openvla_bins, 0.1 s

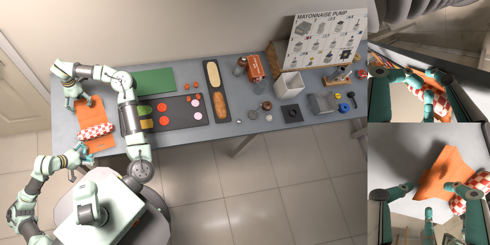R -517 -95 1396, 1 56 83, 39 76 -52, 70, tips 0 -43 145, 37 21 146, -37 21 146. L -450 159 1356, 49 -7 87, -67 60 43, 9, tips 0 0 147, 16 -10 108, -17 -10 108. Base. Camera 1374, 9 -35 -93

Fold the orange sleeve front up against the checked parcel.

129 131 128 127 128 128 126 128 128 128 128 128 128 128 128 128 129 128 127 128 128 128 17 128 128 128 128 128 128 128 128 128 128 128 128
